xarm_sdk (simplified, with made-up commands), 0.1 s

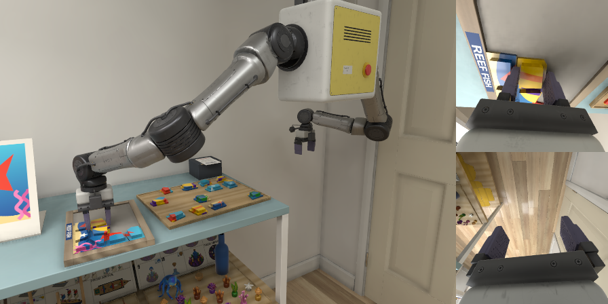R 338 -356 940, 0 0 -100, 0 -100 0, 94. L 320 667 892, 0 0 -100, -25 -97 0, 44. Base. Camera -565 892 1287, 75 -62 -23, -64 -77 -2
right.set_servo_cartesian([338.3, -355.6, 940.0, -180.0, 0.0, 0.0])
right.set_gripper_position(850)
left.set_servo_cartesian([320.3, 666.6, 891.8, -179.8, 0.1, -14.6])
left.set_gripper_position(395)
base.move(0.0, 0.0, 0.0)

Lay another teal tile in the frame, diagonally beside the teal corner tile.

right.set_servo_cartesian([338.2, -355.8, 940.1, -180.0, 0.0, 0.0])
left.set_servo_cartesian([321.0, 663.7, 913.8, -179.8, 0.1, -13.6])
